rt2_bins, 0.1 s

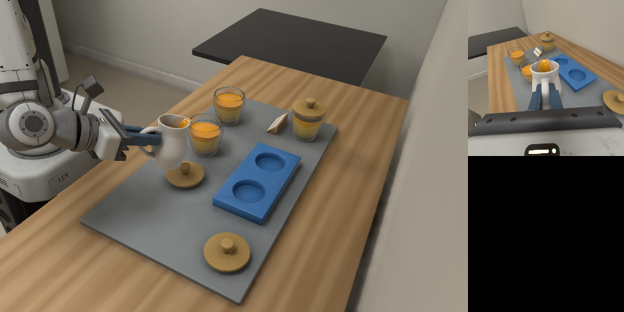R 440 -4 955, 37 83 -43, 91 -41 1, 12. Camera 856 -452 1394, -36 69 -62, 86 50 6

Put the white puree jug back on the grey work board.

0 132 113 118 138 124 124 255
